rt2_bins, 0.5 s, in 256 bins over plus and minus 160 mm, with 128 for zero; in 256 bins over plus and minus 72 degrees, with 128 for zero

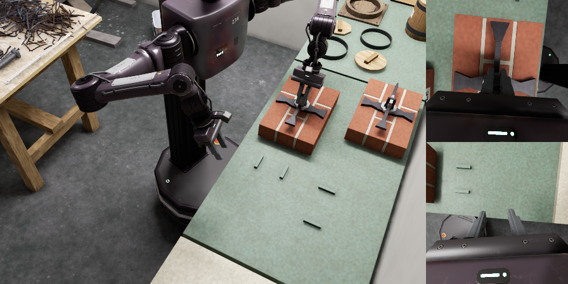R 395 -305 198, 38 18 -91, 42 -91 0, 42. L 405 123 123, 10 -38 -92, -96 -28 1, 10. Base. Camera 973 -944 1252, -45 47 -76, 72 69 0

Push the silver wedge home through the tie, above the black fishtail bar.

0 128 128 128 128 128 128 159 126 134 128 128 128 128 255 128 128 128
